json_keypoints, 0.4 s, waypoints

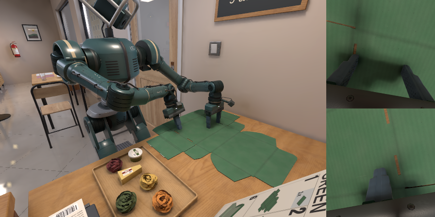R 359 147 817, 35 7 -93, -13 -98 -12, 0. L 473 308 815, 6 -1 -100, -13 -99 0, 80. Base. Camera 797 -419 1235, -64 65 -40, 72 70 -2
{"right": {"points": [316.9, 138.6, 929.4, 360.2, 157.0, 818.5, 357.5, 137.3, 816.1]}, "left": {"points": [465.7, 308.9, 935.1, 466.9, 258.7, 815.2, 479.4, 357.6, 815.4]}, "base": [0.0, 0.0, 0.000]}

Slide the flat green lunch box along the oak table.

{"right": {"points": [303.0, 142.3, 945.7, 342.6, 161.0, 833.5, 339.9, 140.9, 831.1]}, "left": {"points": [461.3, 309.9, 921.4, 460.9, 259.9, 801.4, 473.6, 359.1, 801.6]}, "base": [-0.2, 0.0, 0.000]}
